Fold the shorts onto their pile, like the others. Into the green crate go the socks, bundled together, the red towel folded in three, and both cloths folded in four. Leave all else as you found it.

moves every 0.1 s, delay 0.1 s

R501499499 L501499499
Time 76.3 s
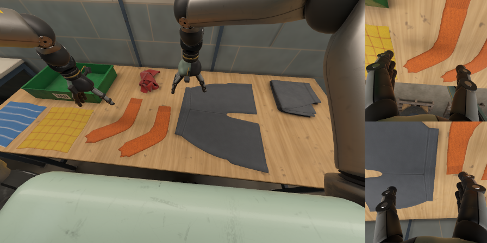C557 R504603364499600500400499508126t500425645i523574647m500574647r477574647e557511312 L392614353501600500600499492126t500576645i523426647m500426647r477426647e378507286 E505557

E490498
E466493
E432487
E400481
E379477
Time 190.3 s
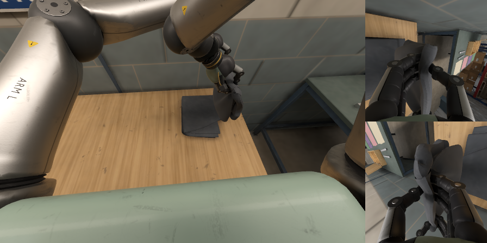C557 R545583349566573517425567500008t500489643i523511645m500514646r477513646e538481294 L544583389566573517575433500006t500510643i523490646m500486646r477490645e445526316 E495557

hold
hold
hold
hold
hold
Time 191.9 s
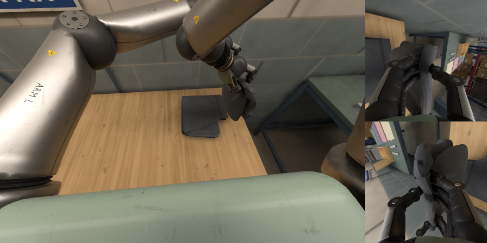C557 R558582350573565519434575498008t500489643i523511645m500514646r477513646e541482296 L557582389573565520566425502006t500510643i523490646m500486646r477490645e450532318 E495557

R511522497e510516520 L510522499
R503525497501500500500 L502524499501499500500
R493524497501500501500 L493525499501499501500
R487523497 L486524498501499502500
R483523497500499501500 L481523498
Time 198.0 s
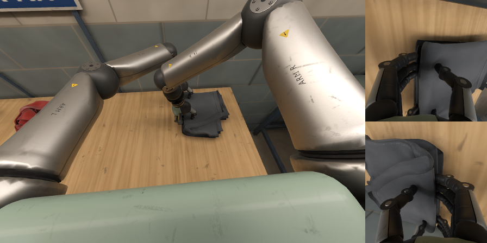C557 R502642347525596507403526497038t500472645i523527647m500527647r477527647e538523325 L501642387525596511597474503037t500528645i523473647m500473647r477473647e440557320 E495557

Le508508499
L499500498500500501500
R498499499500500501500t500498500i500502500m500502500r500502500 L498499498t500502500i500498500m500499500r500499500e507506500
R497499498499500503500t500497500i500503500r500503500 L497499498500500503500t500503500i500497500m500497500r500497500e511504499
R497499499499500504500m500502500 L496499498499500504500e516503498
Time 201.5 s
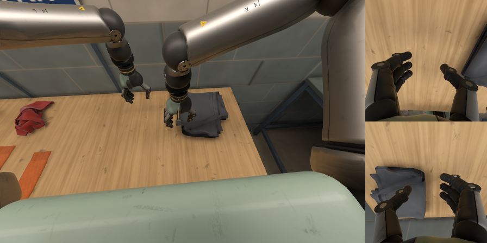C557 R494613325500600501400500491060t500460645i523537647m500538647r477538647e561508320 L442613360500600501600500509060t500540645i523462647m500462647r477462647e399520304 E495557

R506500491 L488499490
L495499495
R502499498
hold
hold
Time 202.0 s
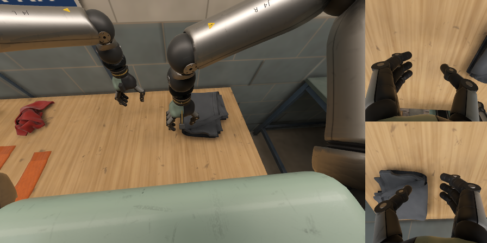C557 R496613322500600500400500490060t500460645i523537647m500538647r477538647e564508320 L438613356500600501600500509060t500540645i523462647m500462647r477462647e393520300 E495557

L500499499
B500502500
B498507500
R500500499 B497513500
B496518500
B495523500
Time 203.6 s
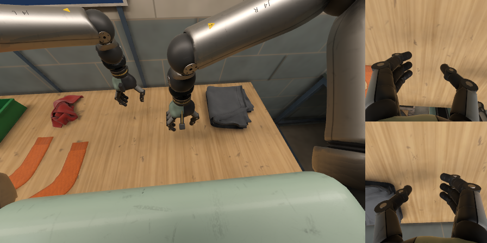C557 R496613322500600500400500490060t500460645i523537647m500538647r477538647e563508320 L437613356500600501600500509060t500540645i523462647m500462647r477462647e392520300 E495557

B485566500
B485567499
B484568499
R500499499 B484570500
B484571499
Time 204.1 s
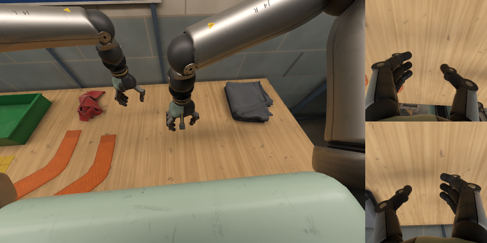C557 R496613322500600500400500490060t500460645i523537647m500538647r477538647e564508320 L437613356500600500599500510060t500540645i523462647m500462647r477462647e393520300 E495557

B484571499
B483572499
B484571500
B484571500
B484570499
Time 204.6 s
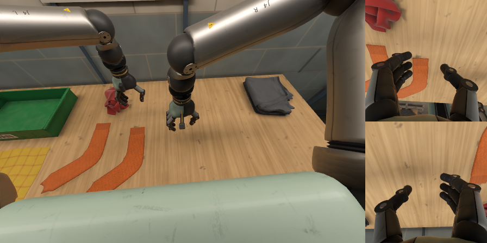C557 R496613322500600500400500490060t500460645i523537647m500538647r477538647e564508320 L437613356500600500599500510060t500540645i523462647m500462647r477462647e393520300 E495557

B484568499
B485567500
B485564499
B486562499
B487559500
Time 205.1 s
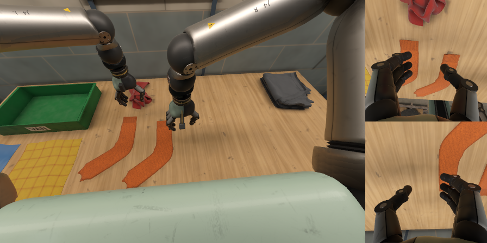C557 R496613322500600500400500490060t500460645i523537647m500538647r477538647e564508320 L437613356500600500599500510060t500540645i523462647m500462647r477462647e393520300 E495557

B488556500
B488552499
B489547499
B490543500
B491539500
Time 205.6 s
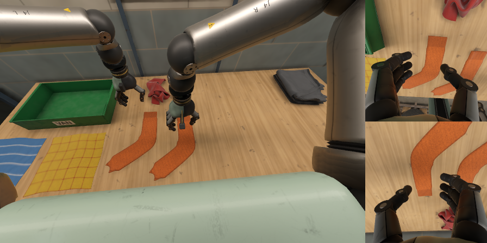C557 R496613322500600500400500490060t500460645i523537647m500538647r477538647e564508320 L438613356500600500599500510060t500540645i523462647m500462647r477462647e394520300 E495557

B492534499
B493529499
B494524500
B495520500
B497515500
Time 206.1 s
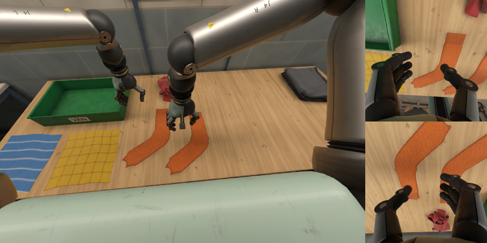C557 R497613322500600500400500490060t500460645i523537647m500538647r477538647e564508320 L438613357500600500599500510060t500540645i523462647m500462647r477462647e394520300 E495557

B498509500
hold
hold
hold
hold
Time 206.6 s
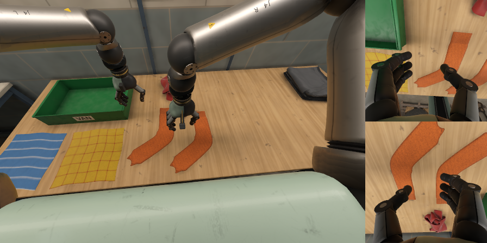C557 R496613322500600500400500490060t500460645i523537647m500538647r477538647e564508320 L438613357500600500599500510060t500540645i523462647m500462647r477462647e393520300 E495557

hold
hold
hold
hold
hold
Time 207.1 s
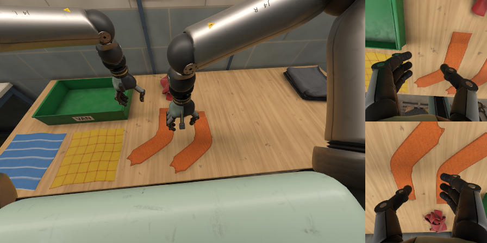C557 R496613322500600500400500490060t500460645i523537647m500538647r477538647e564508320 L437613356500600500599500510060t500540645i523462647m500462647r477462647e393520300 E495557

R506500503500497500500t500501500 L502499493500499500500
R511501508500492500500t500502500i500499500m500499500r500499500 L503499486500498500500i500501500e497496496
R517502514500488500500t500503500m500498500r500498500 L506500479500496500500t500499500m500501500r500501500e494496494
R522503519500484500500t500507499i500496499m500496499r500496499 L509501473500495500500e493499494
R524505521500482500500t500501500i500499500m500499500r500499500 L511503470500495500500t500496500i500502500m500502500r500502500
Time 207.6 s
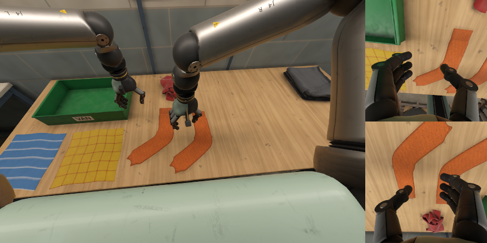C557 R500614326500600500402500480058t500461645i523537647m500537647r477537647e567508320 L439613351500600500599500514060t500540645i523462647m500462647r477462647e391519298 E495557

R523506521500482500500t500506500i500497500m500497500r500497500 L512503470500495500500t500498500i500501500m500501500r500501500
R521506520500482500500t500500501i500499500m500499500r500499500 L513504470500494500500t500497500i500502500m500502500r500502500
R518506519500482500500i500499500 L514505470500494500500t500499500i500501500m500501500r500501500
R516507519500482500500t500499500i500499500 L515505470499495500500
R515507519500482500500t500501500m500499500r500499500e503501500 L515505471499495500500
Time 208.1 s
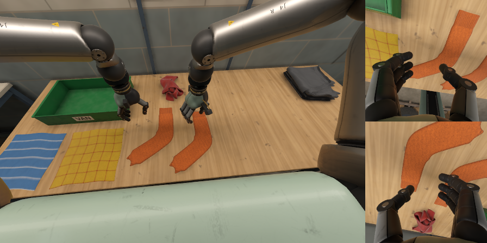C557 R512617338500600500415500448052t500465645i523534646m500534647r477534647e576509319 L445615335500600501597500524056t500537645i523464647m500464647r477464647e387520296 E495557

R513507518500482500500i500499500 L516506471500494500500
R510507518501482500500i500499500m500498500r500498500 L517505470500493500500t500499500i500501500m500502500r500502500
R508508519501482500500t500503499i500499500m500499500r500499500e500511506 L520506469500492500500t500496500i500502500
R507509520500482500500t500507499i500497500m500497500r500497500e501515508 L522507468500491500500t500499500
R507509521500482500500t500501500i500500501m500499500r500499500e501517508 L525508467500491499500t500497500i500502500m500502500r500502500
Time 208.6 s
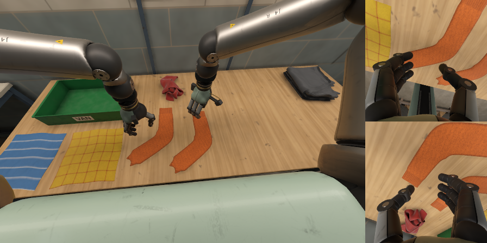C557 R518622349500600500437500422049t500466645i523533646m500533647r477533647e577512320 L454619320500600500593500536054t500536645i523465647m500465647r477465647e389521298 E495557

R506510521500482500500t500505500i500497500m500497500r500497500e499517508 L528509467500491499500t500493499i500505499m500505499r500505499
R505510520500482500500t500499500i500498500m500499500r500499500e496514507 L530510468500490499500t500499500i500501500m500501500r500501500
R505511519501482500500m500499500r500499500e495514507 L530511469500490499500t500495499i500504499m500503499r500503499
R504512517501482500500e497516507 L530512470500491500500t500501500i500501500m500500501r500500501
R503513515500481500500e497518507 L531514471501490500500m500501500r500501500
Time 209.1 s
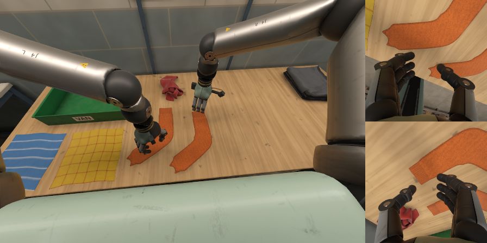C557 R521628361500600500467500406044t500469645i523531647m500531647r477531647e576520323 L469624302501600501585499552046t500532644i523468647m500468647r477468646e402523307 E495557

R503514512500482500500 L530516475501490499500
R502516509500483500500 L527518480500491499500e539512514
R500519505499484500500e493515507 L526523483500493499500e539517513
R499522501497486500500e492523508 L524527487500495499500
R500528500495490500500 L517534491
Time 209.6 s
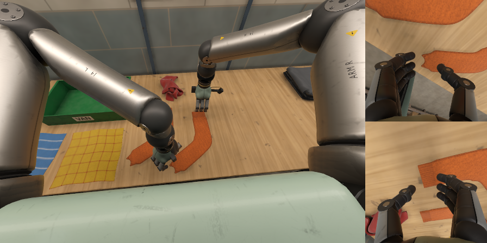C557 R522637367500600498500498400045t500468645i523530647m500530647r477531647e573528327 L485634290501600501575498566046t500533644i523469647m500469647r477469647e426530317 E495557

R499531500495494500500e488529508 L509538496
R498526499e494528506 L503531498
R499518499500499500500 L500519498
R500508499 L500507498
hold
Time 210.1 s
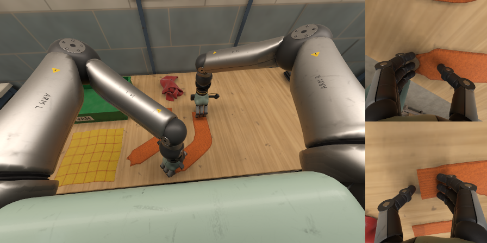C557 R522651367501600492511492401045t500468645i523530647m500530647r477530647e570540329 L490651287501600501574499567046t500533644i523469647m500469647r477469647e435544320 E495557

hold
hold
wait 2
L499500499
R499498499
hold
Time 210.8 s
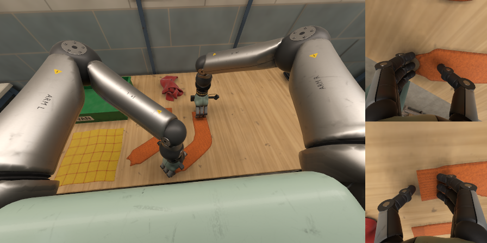C557 R522652367501600492511492401045t500468645i523530647m500530647r477530647e570541330 L490651288502600501574498567046t500533644i523469647m500469647r477469646e435544320 E495557

L499499499r500499500
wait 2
R499500498 L500501499
R499501498
hold
L500501499
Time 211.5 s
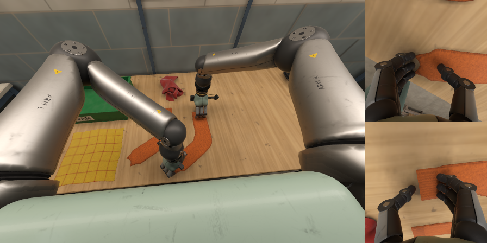C557 R522652367501600492511492401045t500468645i523530647m500530647r477530647e570541330 L490651288501600501574498567046t500533644i523469646m500469647r477469646e434544320 E495557

Li500499500
hold
Lr500500501
R500500499t500500501
R500501499 Lt500500501
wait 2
R500502499 Lr500499501
hold
Rt500501500i500498500m500498500r500498500 Lt500498500i500501500m500502500r500502500
R500502497499500500500t500502500i500499500m500499500r500499500 L500501500501500500500t500496499
R501501496t500506499i500497500m500497500r500497500 L501501500t500491498i500504499m500504499r500504499
Rt500511497i500495499m500495499r500495499 L502501501t500487497i500507499m500506499r500507499
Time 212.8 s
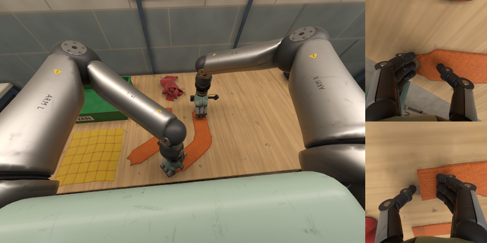C557 R522652367500600493511493401042t500470645i523529647m500529647r477529647e570541330 L490652288501600501574498567043t500531645i523469646m500470647r477470646e434544320 E495557

R500501496 L502501501t500487497i500507499m500507499r500508499
R500501496499500500500t500511497i500494499m500494499r500494499 L502500501t500490497i500506499m500506499r500507499
R500500496499500500500t500509498i500494499m500494499r500494499 L502500501t500492498i500506499m500506499r500506499
R500499497t500508498i500494499m500495499r500494499 Lt500494499i500505500m500505500r500505500
R500499497499500500500t500506499i500495499m500495499r500495499 L501500500t500495500i500505500m500505500r500505500
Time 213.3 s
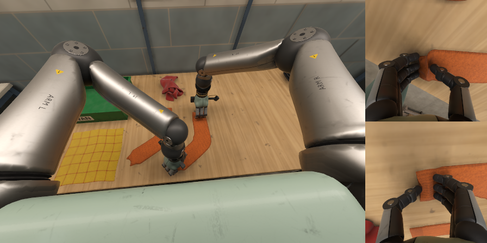C557 R522653365501600491511491401021t500484642i523522645m500522645r477522645e570541330 L491652289501600501574498567019t500516641i523479645m500479645r477479645e435545320 E495557

R500499497t500505500i500496500m500495500r500496500 L501500501501500499500t500496500i500504500m500504500r500504500
R500499497499500499500t500504500i500496500r500496500 L502499501t500496500i500504500m500504500r500504500
R500499497t500504500i500496500m500496500r500496500 Lt500496500i500504500m500504500r500504500
R500499497499500500500t500504500i500496500m500496500r500496500 L501500500t500496499i500504500m500504499r500504500
R500499497t500504499i500496499m500496499r500496499 L502500501t500496499i500504499m500504499r500504499
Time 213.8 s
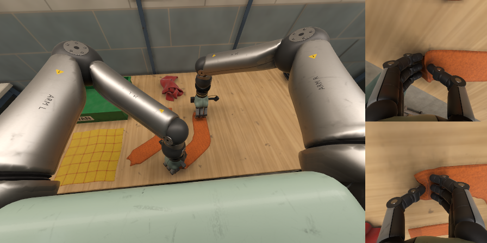C557 R522653364501599490511490401008t500490641i523515645m500516645r477516645e570541330 L492652289502600502574497567007t500510641i523485645m500485645r477486645e436545320 E495557

R500499497499500500500t500504499i500496499m500496499r500496499 L502500501t500496499i500504499m500504499r500504499
R500499497 L501500501501500499500i500503500m500503500r500503500
R500499497499500500500t500503499i500497500m500497500r500497500 L501499500t500497500r500503500
Li500502500m500503500
Rm500497500
